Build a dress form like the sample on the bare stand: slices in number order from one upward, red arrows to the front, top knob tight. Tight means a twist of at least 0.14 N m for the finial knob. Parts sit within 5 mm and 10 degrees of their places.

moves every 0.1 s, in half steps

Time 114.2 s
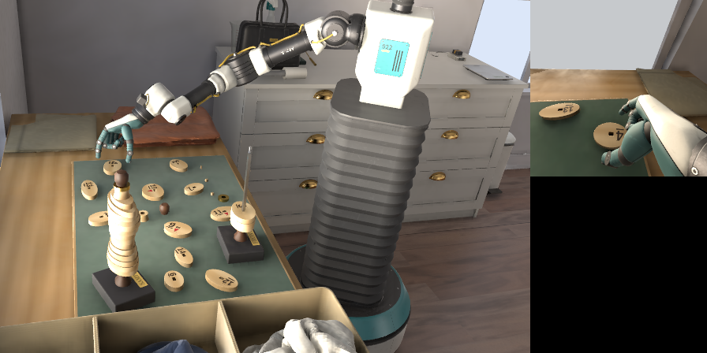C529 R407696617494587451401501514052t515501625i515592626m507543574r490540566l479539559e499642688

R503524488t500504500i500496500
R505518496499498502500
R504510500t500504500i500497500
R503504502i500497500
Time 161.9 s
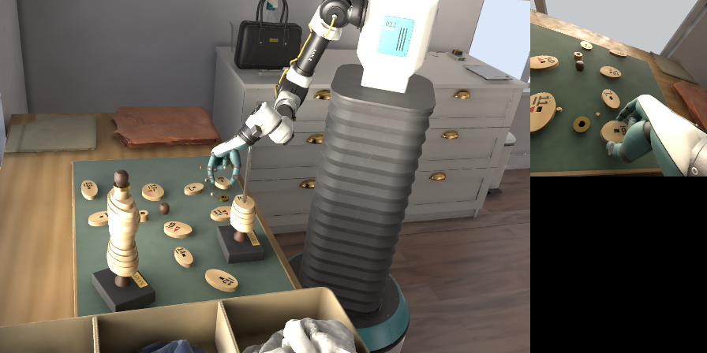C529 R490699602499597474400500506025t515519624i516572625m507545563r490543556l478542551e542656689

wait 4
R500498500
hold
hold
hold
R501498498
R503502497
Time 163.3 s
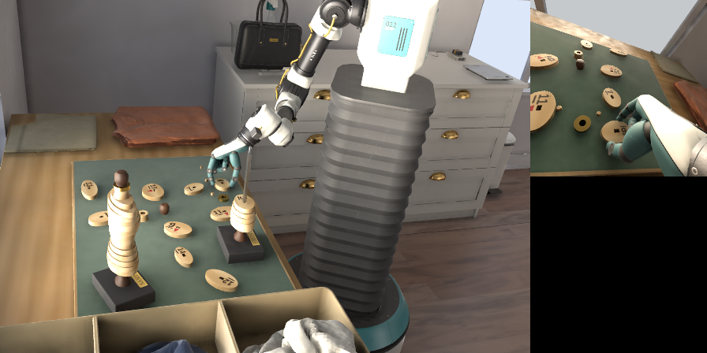C529 R490700601499597474400500506025t515519624i516572625m507545563r490543556l478542551e543657688

hold
hold
Rt502518496
hold
hold
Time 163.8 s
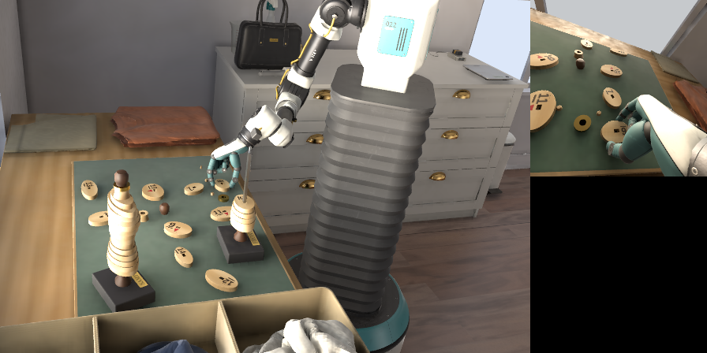C529 R490701601499597474400500506025t515519624i516572625m507545563r490543556l478542551e543657688

Rt501509499i501491499
Rt499500500i500499500
Rt499498500i500502500
Rt499496500i500504500
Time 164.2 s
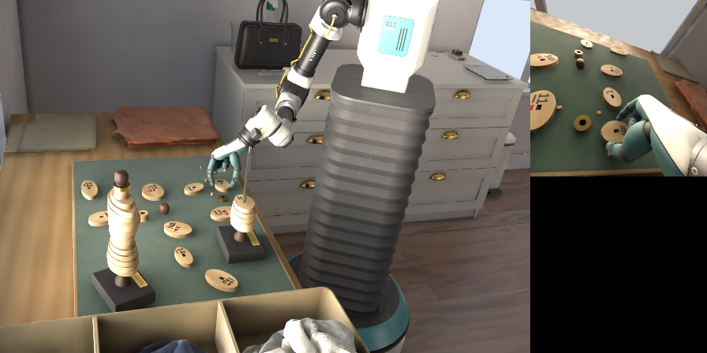C529 R490701601499597474400500506027t515517624i515573626m507545563r490543556l478542551e543657688

Rt500490500i500511500m500499503r500499502l500499501
R500496503499498502500t500484500i500517500m500500506r500498504l501497503
R500484524492492501500t501488500i500513500m500500506r500499503l500499504
R499470544482484500500t501494500m500500506r500499506l501498504
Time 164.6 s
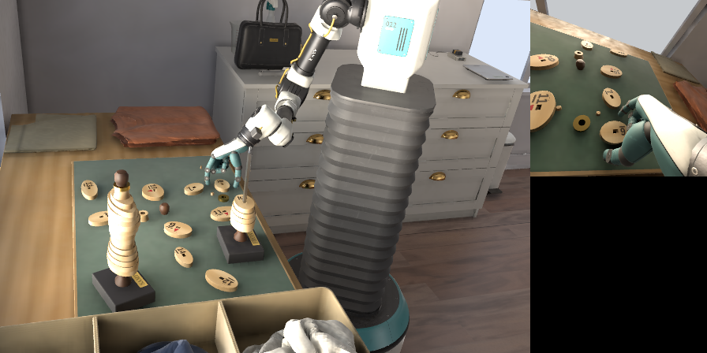C529 R490701602498596473400500505046t515505625i515587626m507544567r490541559l478540553e542655692

R499464544474470499500t500499500m500499505l501499506
R499466528473456498500m500499504r500499505
R497470503476446495500l500500503
R493474486480446493500r500500502
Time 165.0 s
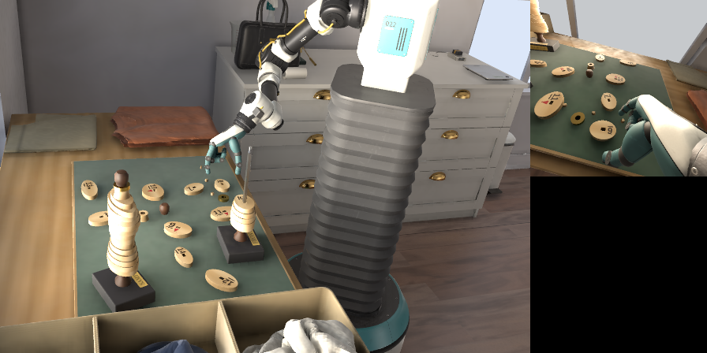C529 R490694608509590457403499478050t515502624i515591626m507543573r490540565l479539559e521634712

R487478481487456494500t500501500m500500501
R486482485493468496500r500500501
R491494492496482499500
R495506496
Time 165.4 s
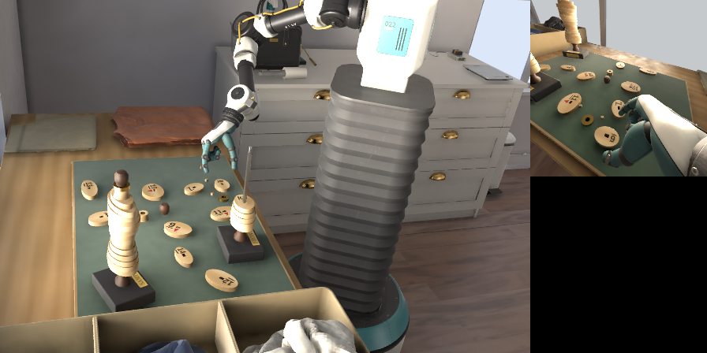C529 R488691606522587456411500455049t515503624i515591626m507543574r490540566l478539559e503613710

hold
hold
hold
R500500497
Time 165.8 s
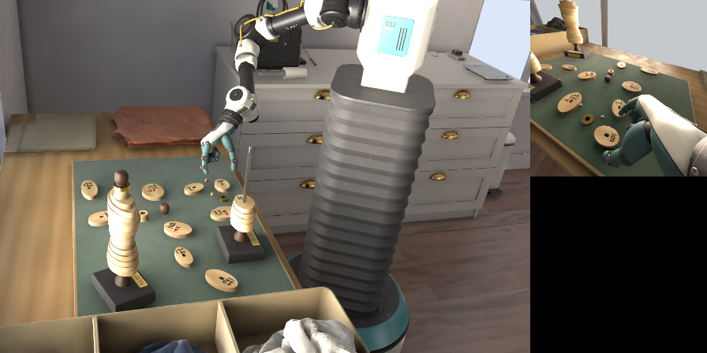C529 R487692606522586455411500455049t515503624i515591626m507543574r490540566l478539559e505616711

hold
hold
hold
R506508490500502500500t500505500i499496500
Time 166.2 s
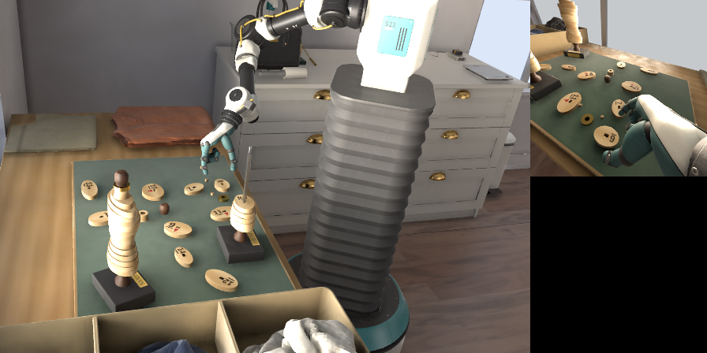C529 R487692606522586455411500455049t515503624i515591626m507543574r490540566l478539559e505617711

R513518479500504500500
R518530476501504498500i500496500
R517532480502504501500t500504500i500496500
R510530488t500504500i500496500
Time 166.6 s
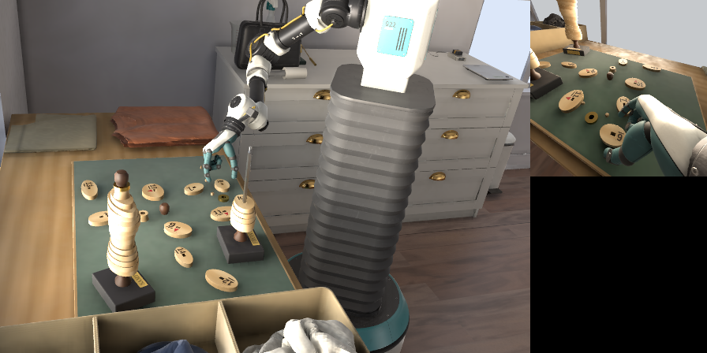C529 R489697602521586455410500457042t515508624i515586626m507543574r490540566l478539559e518633710

R504524493500502500500t500504500i500496500
R501514496t500504500i500496500
R501508498t500504500i500495500
hold
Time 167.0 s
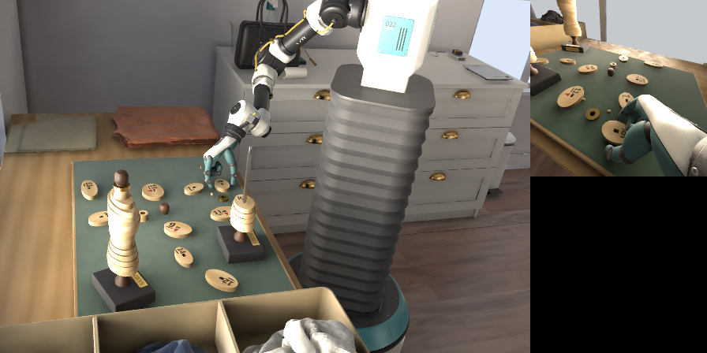C529 R490701602521586454409500458034t515513624i515581626m507543574r490540566l478539559e522637709

Rt500503500i500495500
Rt500503500i500495500
Rt500504500i500494500
Rt500504500i500494500
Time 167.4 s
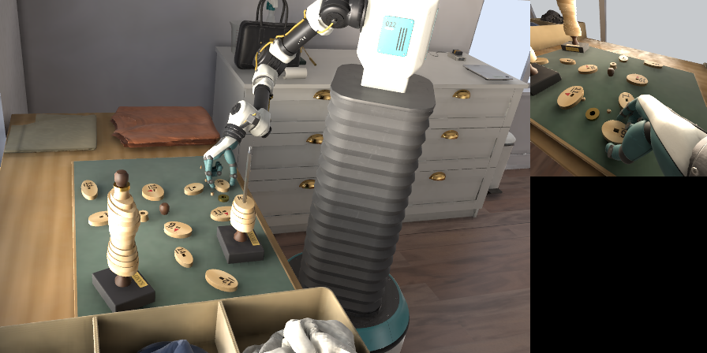C529 R490701602521586454409500458028t515516624i515575626m507543574r490540566l478539559e523637709

Rt500504500i500494500
Rt500504500i500494500
Ri500495499
Rt501512498i502487497m500500498r500500498l501500499
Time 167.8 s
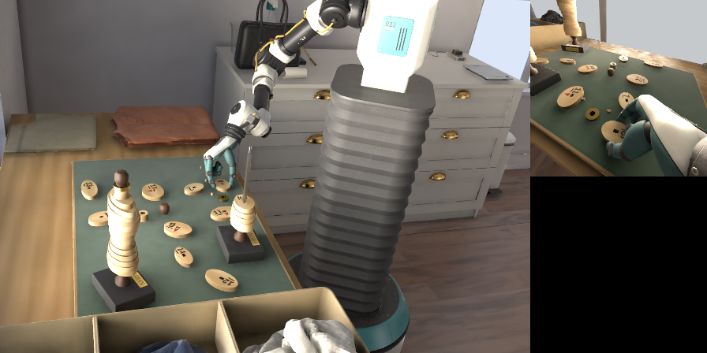C529 R490701602521586454409500458025t515518625i515571626m507543574r490540566l478539559e523637709

Rt502521495i503479494m500500497r500500497l501500497
Ri503481494m500500497
Rt501511498i501489497m500500497r500500497
Rm500500497r500500497l501501497
Ri501489498m500500497
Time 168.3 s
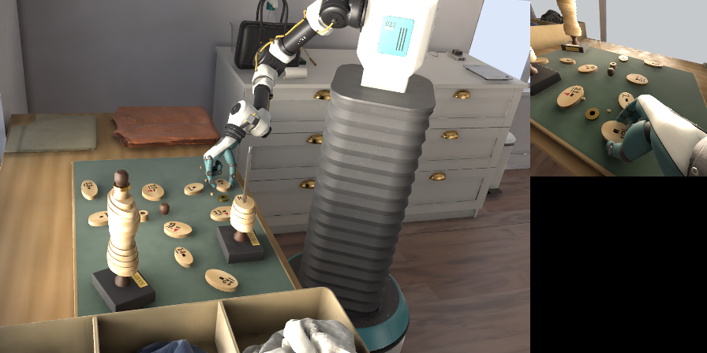C529 R490701602521586454409500458023t515519624i515571625m507543570r490540562l479539556e523637709

Rm500500497r500500497
Rm500500497r500501497l500500498
hold
R503488497m500500497r500501497l500500498
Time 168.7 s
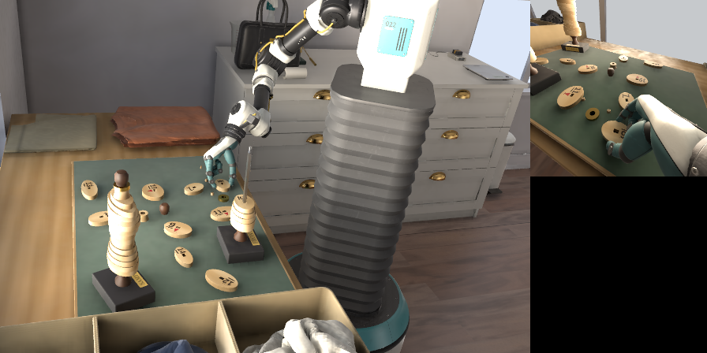C529 R490701602521586454409500458023t515519624i515571625m507543566r490541558l479540553e523637709

R501472496
R503446487
R506422471500502500500m500501498r500501499l500501499
R513404448500504500500
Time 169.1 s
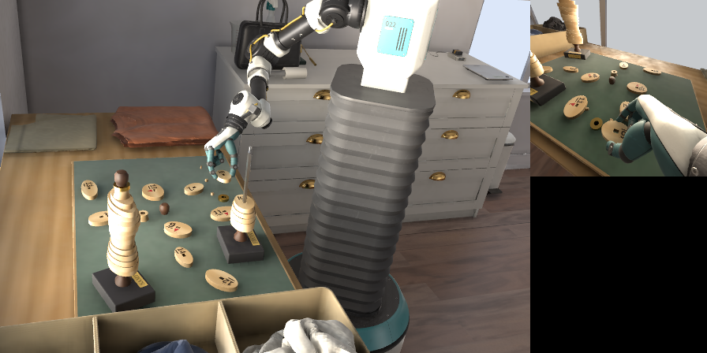C529 R490692599521586454409500459023t515519624i515571625m507544564r490541557l479540552e516632709

R516400427502506501500
R521400412502506501500t500511498m500501500r499501499l500501500
R523404406500506500500
R524404405500504500500
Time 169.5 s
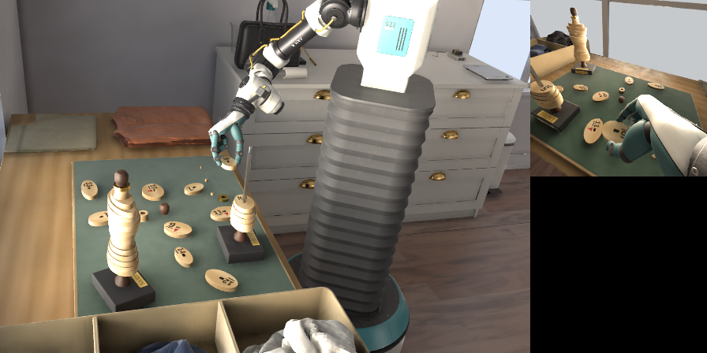C529 R493671582518586453407500463024t515519624i515571625m507545563r490542556l478542551e516640696

R523404406500504500500
R523406406500504500500
R522404405500506500500
R523406406
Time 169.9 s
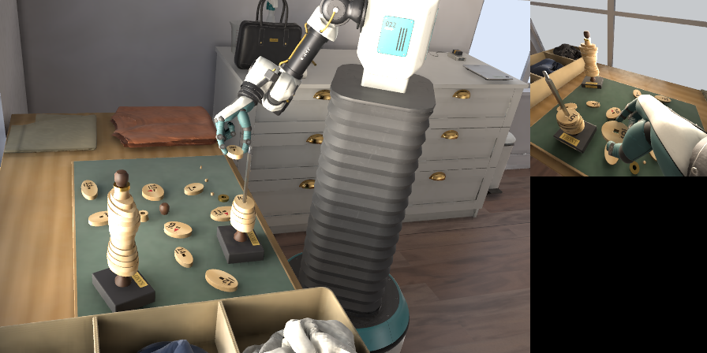C529 R496653563517586453406500466024t515519624i515571625m507545563r490543556l478542551e527654666

R523404406500506500500
R522404408500506500500
R522404411500506500500
R520416422
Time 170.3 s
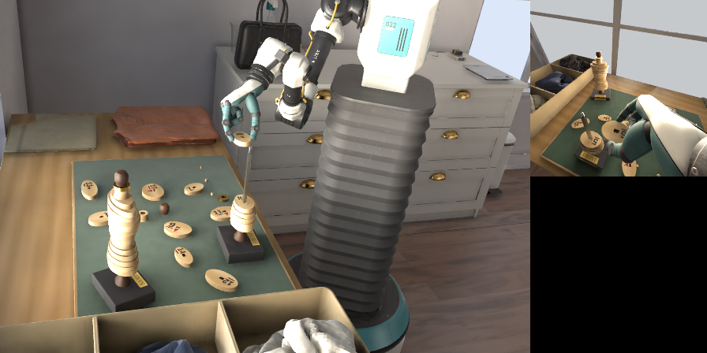C529 R499637547516587453405500469024t515519624i515571625m507545563r490543556l478542551e539650632

R517436438
R510458461499502502500
R506478484
hold
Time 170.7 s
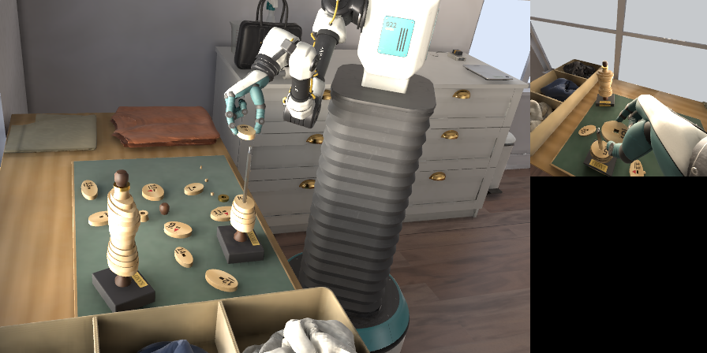C529 R501628538515587452405500470024t515519624i515571625m507545563r490543556l478542551e543644619

hold
hold
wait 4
R502498504
hold
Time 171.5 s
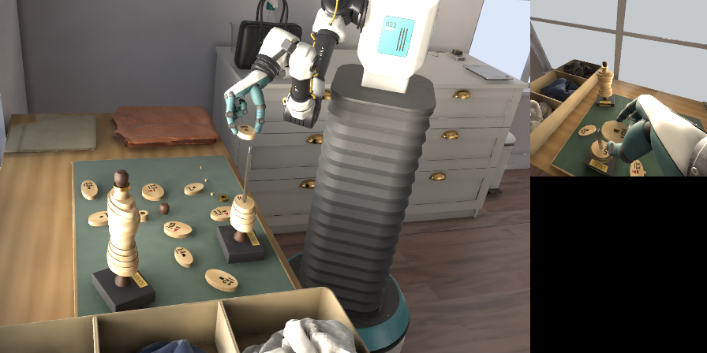C529 R501629538515586452405500470024t515519624i515571625m507545563r490543556l478542551e544644619

hold
hold
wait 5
R510496485500502500500
R518496468500504500500
